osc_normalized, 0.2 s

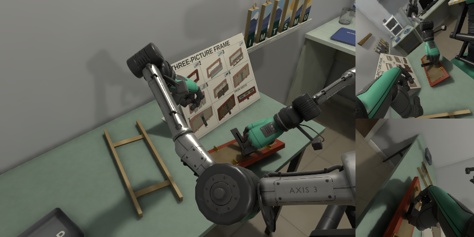R 385 -27 60, 42 -15 -90, 34 94 0, 16, tips 15 25 124, 16 68 125, 6 44 63, -10 42 57, -22 41 51. L 522 134 233, 1 0 -100, 18 98 0, 22, tips 16 -21 106, 17 -72 108, 7 -43 74, -10 -40 66, -22 -39 59. Base. Camera 134 622 743, 49 -58 -64, -76 -65 0

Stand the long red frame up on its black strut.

[0.071, -0.020, 0.098, 0.044, 0.104, 0.000, 0.98, 0.000, 0.000, 0.000, 0.000, 0.000, 0.000, 0.000, 0.000, 0.000, 0.000, 0.000, 0.000, 0.000, 0.000, 0.000, 0.000, 0.000, 0.000, 0.000, 0.000, 0.000, 0.53, 0.000, 0.000, 0.000, 0.000, 0.000, 0.000, 0.000, 0.000, 0.000, 0.000, 0.000, 0.000, 0.000, 0.000, 0.000, 0.000, 0.000, 0.000]
